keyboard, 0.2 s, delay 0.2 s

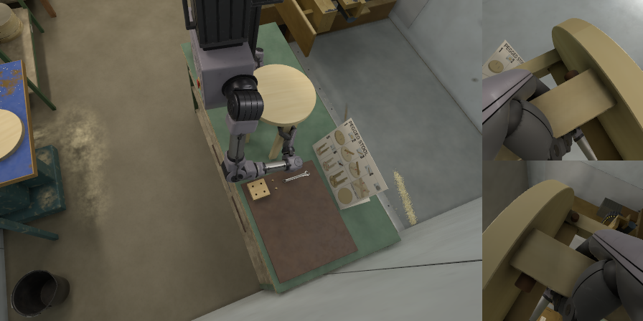R 256 1192 735, -66 -27 70, 73 -5 68, 0, tips 14 37 120, 21 56 123, 5 46 120, -11 50 121, -31 61 109. L 204 1193 944, -25 -26 -93, -97 4 25, 0, tips 13 -36 120, 21 -56 123, 5 -46 120, -11 -53 122, -31 -59 108. Base. Camera 2409, 5 92 40, 100 -5 0

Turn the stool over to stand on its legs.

R> d4 f2 w1 l1 L> d4 f2 w1 i1 l1 little 1 1 -1
